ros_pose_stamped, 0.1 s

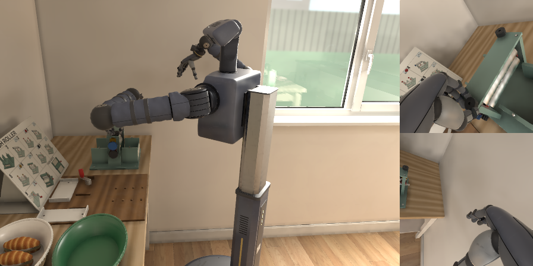R 454 -335 418, 0 0 -100, 100 0 0, 96, tips 15 -12 123, 21 106 124, 4 106 125, -13 107 122, -28 104 102. L 555 143 196, 0 0 -100, -99 -17 0, 13, tips 24 -32 124, 20 -66 126, 4 -55 123, -12 -57 122, -28 -59 110. Base. Camera -497 1188 731, 46 -82 -34, -87 -50 4
right_pose: {position: {x: 0.4541, y: -0.3345, z: 0.4176}, orientation: {x: 0.707, y: 0.707, z: 0.000, w: 0.001}}
right_gripper: {position: 0.0960}
right_thumb: {thumb_x: 0.0149, thumb_y: -0.0121, thumb_z: 0.1231}
right_index: {index_x: 0.0211, index_y: 0.1057, index_z: 0.1242}
right_middle: {middle_x: 0.0039, middle_y: 0.1063, middle_z: 0.1253}
right_ring: {ring_x: -0.0125, ring_y: 0.1067, ring_z: 0.1216}
right_little: {little_x: -0.0281, little_y: 0.1044, little_z: 0.1022}
left_pose: {position: {x: 0.5547, y: 0.1431, z: 0.1963}, orientation: {x: -0.764, y: 0.645, z: 0.002, w: 0.001}}
left_gripper: {position: 0.0133}
left_thumb: {thumb_x: 0.0241, thumb_y: -0.0322, thumb_z: 0.1239}
left_index: {index_x: 0.0203, index_y: -0.0659, index_z: 0.1256}
left_middle: {middle_x: 0.0042, middle_y: -0.0550, middle_z: 0.1234}
left_ring: {ring_x: -0.0124, ring_y: -0.0572, ring_z: 0.1219}
left_little: {little_x: -0.0279, little_y: -0.0587, little_z: 0.1095}
base: {forward: 0.0000, left: 0.0000, turn_left: 0.000}

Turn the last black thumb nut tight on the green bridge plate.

right_pose: {position: {x: 0.4555, y: -0.3363, z: 0.4164}, orientation: {x: 0.707, y: 0.707, z: 0.000, w: 0.000}}
right_thumb: {thumb_x: 0.0149, thumb_y: -0.0120, thumb_z: 0.1231}
left_pose: {position: {x: 0.5576, y: 0.1397, z: 0.1972}, orientation: {x: -0.644, y: 0.765, z: 0.003, w: 0.001}}
left_gripper: {position: 0.0004}
left_thumb: {thumb_x: 0.0176, thumb_y: -0.0677, thumb_z: 0.1065}
left_index: {index_x: 0.0202, index_y: -0.0427, index_z: 0.1169}
left_middle: {middle_x: 0.0042, middle_y: -0.0508, middle_z: 0.1211}
left_little: {little_x: -0.0278, little_y: -0.0587, little_z: 0.1095}
